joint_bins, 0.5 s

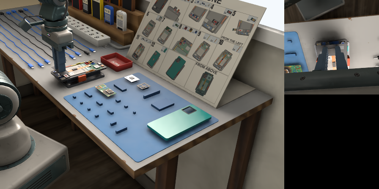R joints 21 -12 26 139 7 51 19, 323 41 54, 1 0 -100, 31 95 0, 15. Torso joints 389. Camera -329 -668 509, 73 46 -50, 55 -84 3

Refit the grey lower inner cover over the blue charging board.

128 133 129 132 126 120 130 0 128
